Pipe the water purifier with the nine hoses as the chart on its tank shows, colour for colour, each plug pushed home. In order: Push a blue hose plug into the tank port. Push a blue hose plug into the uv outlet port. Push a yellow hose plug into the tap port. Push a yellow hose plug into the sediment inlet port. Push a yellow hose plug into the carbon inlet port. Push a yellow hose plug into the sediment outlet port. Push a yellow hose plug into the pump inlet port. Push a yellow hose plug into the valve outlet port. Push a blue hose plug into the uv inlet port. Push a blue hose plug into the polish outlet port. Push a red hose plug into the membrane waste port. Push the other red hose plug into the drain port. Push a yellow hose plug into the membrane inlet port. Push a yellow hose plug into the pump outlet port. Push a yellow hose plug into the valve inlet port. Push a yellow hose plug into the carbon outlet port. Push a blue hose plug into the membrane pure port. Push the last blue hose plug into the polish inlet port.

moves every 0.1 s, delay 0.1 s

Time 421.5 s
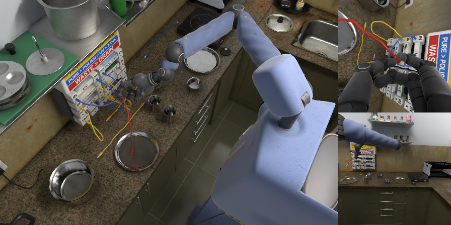C557 R444792471420560498441422523000t500494669i515515676m485475619e595741550

R526523535500484499500
R521527535500486500500
R518531536499487501500
R515533535498489501500
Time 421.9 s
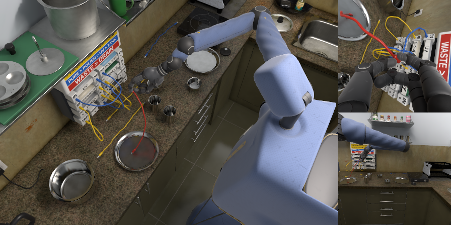C557 R454803485423561482437423509000t500494669i515515676m485475619e619745551

R512534534498490501500e529505497
R509535534498490501500e520503498
R506535535498491501500
R501534535498492501500
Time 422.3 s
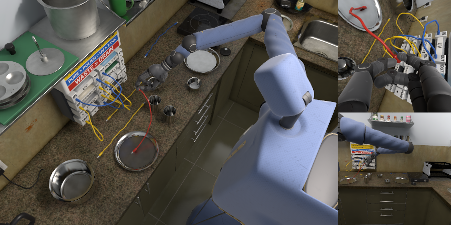C557 R459818500426559469437422502000t500494669i515515676m485475619e628747550

R494530536498493501500
R482521534499495501500
R471511531
R467503524500499500500e466503501
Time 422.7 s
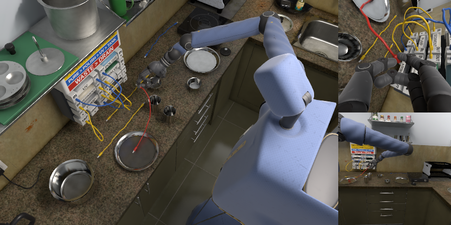C557 R454829515428557461438421498000t500494669i515515676m485475619e621752549

R468499519
R474497515
R481498512
R487497508
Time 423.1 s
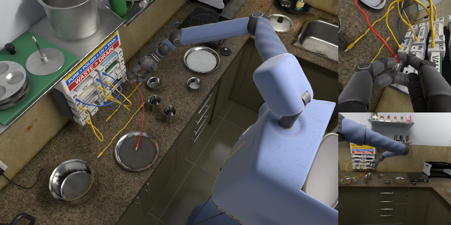C557 R442830524428557460438421498000t500494669i515515676m485475619e610752550

R491498504
hold
R499498499
hold
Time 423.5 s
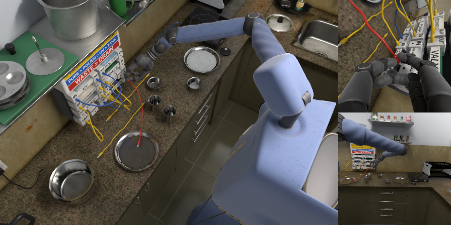C557 R439830526428557460438421498000t500494669i515515676m485475619e608753549

hold
hold
R499498500499500500500
R497498502498500501500
R494498504496499501500
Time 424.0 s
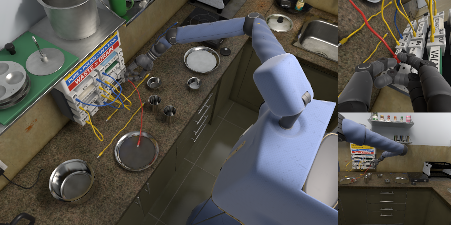C557 R438830526428557460438421499000t500494669i515515676m485475619e607753549

R493498506494498501500
R493497506495498501500
R494497504497499501500
R495498501
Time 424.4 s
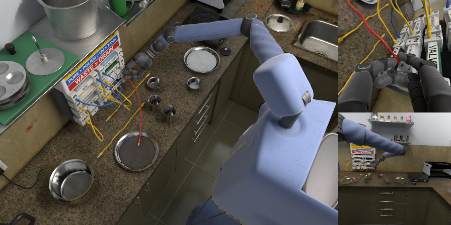C557 R435829529428553454440420503000t500494669i515515676m485475619e604755549

R496499499
R497500499
R497500499500500500500
R498500500
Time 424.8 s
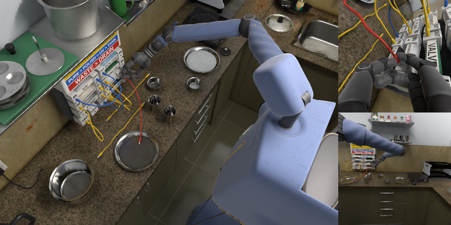C557 R434830530428552454440420503000t500494669i515515676m485475619e602755548

R498498500
hold
hold
hold
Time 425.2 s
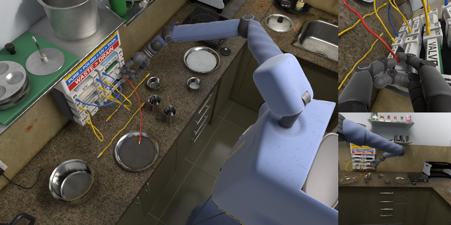C557 R433830530428552454440420503000t500494669i515515676m485475619e601755548

hold
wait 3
R500497500500501501500
R499497501501502502500
R498498501503505504500t500495500
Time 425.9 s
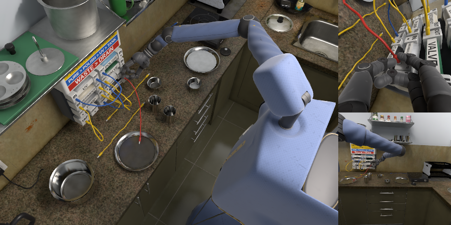C557 R433830530427551455441419504000t500494669i515515676m485475619e602756548

R497498501504506505500t500493498
R496498502503505504500t500490498
R496499502i500484492
R497499502t500505496i500486493m500501502
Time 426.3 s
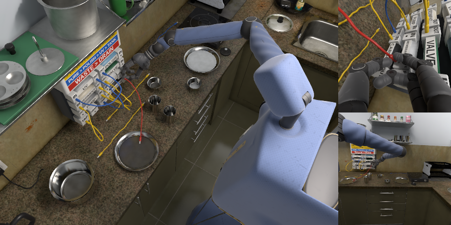C557 R432829531422549462446416504000t500480669i515503672m485474618e605758548

Rt500517492m500502503
hold
hold
Rt500515498m500501500
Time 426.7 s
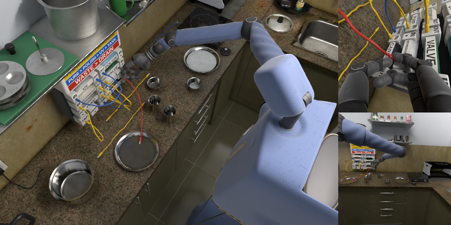C557 R432830531421549462446416504000t500483668i515505673m485474619e606758548

Rt500521495m500501500
Rt500523493i500486493
R497497502t500527487i500487493
Rt500525488
